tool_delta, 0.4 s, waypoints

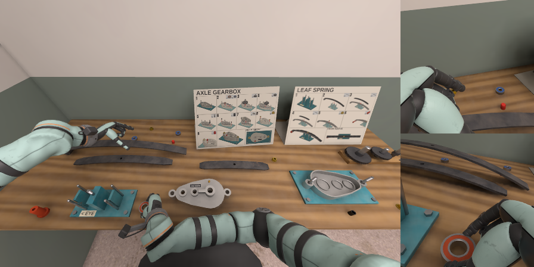R -201 555 155, -60 80 5, 12 3 99, 23, tips 13 14 105, 12 62 105, 5 37 54. L -268 388 348, 63 77 11, 18 0 -98, 61, tips 13 11 103, 13 -89 104, 5 -37 62. Base. Head 0 41. Camera 590, 0 72 69, 100 0 0

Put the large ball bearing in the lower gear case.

R490530462504498500485t501516497i502485497m500501498 L500500500500500500501t500500500i501500500m500500500
